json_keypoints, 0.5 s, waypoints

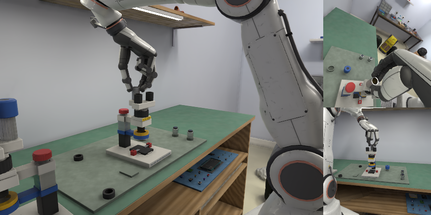R 589 77 265, 5 2 -100, -7 -100 -2, 22, tips 22 44 177, 34 88 178, 9 86 178, -15 61 79, -31 59 72. Base. Camera -117 462 359, 80 -56 -21, -57 -82 1
{"arm": {"points": [583.0, 74.8, 385.0, 590.1, 98.0, 265.6, 587.0, 56.1, 264.7], "thumb": [21.6, 43.6, 176.7], "index": [33.8, 88.1, 178.3], "middle": [8.8, 85.7, 177.6], "ring": [-14.7, 60.7, 79.3], "little": [-31.4, 59.3, 72.2]}, "base": [0.0, 0.0, 0.000]}

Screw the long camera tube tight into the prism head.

{"arm": {"points": [584.3, 71.7, 385.0, 574.3, 94.5, 265.0, 603.8, 54.0, 265.3], "thumb": [21.4, 40.4, 176.7], "index": [33.8, 92.9, 178.3], "middle": [8.9, 91.6, 177.7], "ring": [-14.7, 59.7, 81.3], "little": [-31.4, 58.3, 74.2]}, "base": [-0.1, 0.3, 0.000]}
